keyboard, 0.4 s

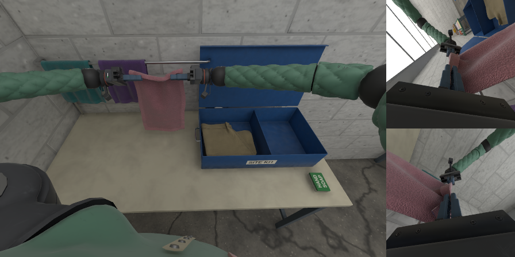R -86 394 634, -100 0 -3, 2 -69 -72, 4. L -234 394 629, 100 0 3, -2 69 72, 5. Base. Head 20 49. Camera 859, 0 76 65, 100 0 0

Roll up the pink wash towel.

R> a15 r30 w36 i8 L> a15 r30 w37 i8 z2
